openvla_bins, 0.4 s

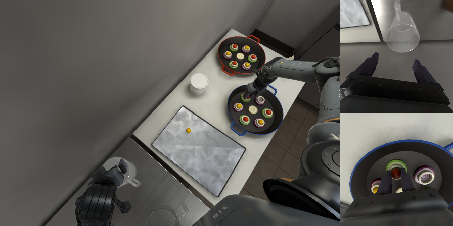R 486 -109 953, 0 37 93, 98 -17 7, 27. L -219 216 562, -24 1 97, -82 54 -21, 94. Base. Head -35 69. Camera 1894, 0 -37 -93

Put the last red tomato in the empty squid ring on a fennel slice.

128 128 129 127 128 128 92 128 128 128 128 128 128 255 128 128 128 128 128
